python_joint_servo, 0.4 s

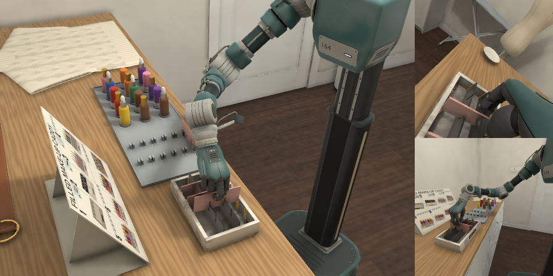R joints 42 22 -48 85 63 -63 -33, 565 32 89, 6 5 -100, 33 94 7, 0, tips 15 39 124, 24 52 126, 6 54 125, -10 43 56, -22 42 51. Torso joints 818. Base. Camera 1141 661 913, -52 -61 -60, -77 64 2
arm.servo_j([0.728, 0.386, -0.841, 1.480, 1.097, -1.105, -0.572])
arm.gripper.move(0.000)
arm.move_thumb(0.015, 0.039, 0.124)
arm.move_index(0.024, 0.052, 0.126)
arm.move_middle(0.006, 0.054, 0.125)
arm.move_ring(-0.010, 0.043, 0.056)
arm.move_little(-0.022, 0.042, 0.051)
torso.move(0.818)
base.move(0.000, 0.000, 0.000)

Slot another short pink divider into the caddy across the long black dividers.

arm.servo_j([0.749, 0.366, -0.836, 1.416, 1.162, -1.130, -0.635])
arm.move_thumb(0.016, 0.048, 0.122)
arm.move_index(0.023, 0.047, 0.124)
arm.move_middle(0.006, 0.050, 0.123)
